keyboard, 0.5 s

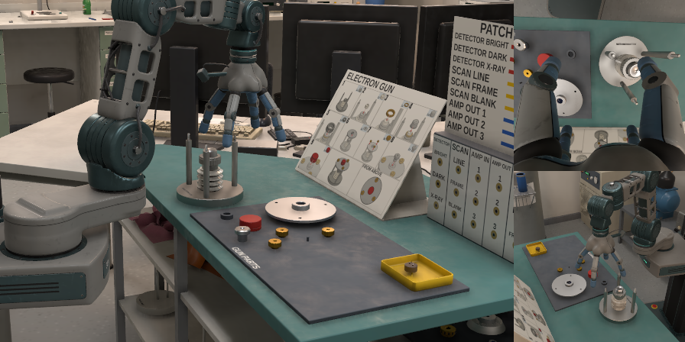R -26 447 1791, -1 100 0, 33 0 95, 160, tips 0 -93 157, 93 0 157, 0 93 157, -94 0 157. Base. Camera 625, 0 29 96, 100 -2 0

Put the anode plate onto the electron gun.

> d90 f33 s61
